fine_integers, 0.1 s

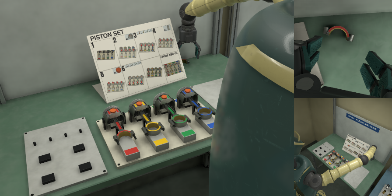R 960 -531 50, 4 -3 -100, -52 -85 0, 91. Base. Camera -108 410 675, 72 -46 -52, -56 -82 -5
96005,-53146,5028,30045,-8492,788,9059,0,0,0

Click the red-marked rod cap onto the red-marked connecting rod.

96187,-53105,4882,30053,-8471,797,9058,4,3,-3
